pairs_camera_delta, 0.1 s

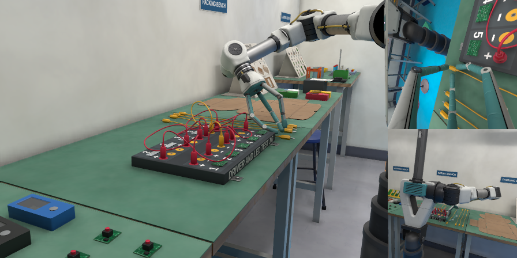R 263 -3 1107, 46 83 -32, -49 54 69, 20, tips 0 -17 200, 15 9 200, -14 8 200. Base. Camera 1102, 1 -97 -25

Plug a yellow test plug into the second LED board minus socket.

position x=+0 y=+15 z=+5 rotation rx=-0.1 ry=+1.2 rz=+0.3 grip=-15 thumb thumb_x=+0 thumb_y=+3 thumb_z=-2 index index_x=-4 index_y=-3 index_z=-2 middle middle_x=+4 middle_y=-2 middle_z=-2 | base forward=+0 left=+0 turn_left=+0.0
